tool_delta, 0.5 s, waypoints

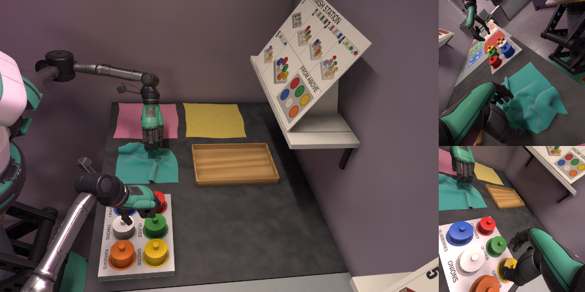R -140 767 613, 0 100 0, 78 0 63, 40, tips 15 20 124, 23 75 126, 6 75 125, -10 40 66, -21 39 59. L -182 856 1037, 1 100 1, -16 -1 99, 68, tips 15 -5 124, 21 -88 126, 4 -88 126, -13 -89 122, -27 -91 109. Base. Camera 1694, 6 64 77, 100 -10 0

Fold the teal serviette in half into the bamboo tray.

R500500500t500500500i500500500m500500500r500500501l500500499 L471500465500500485503t500502500i500498500m500498500r500498500l500499500
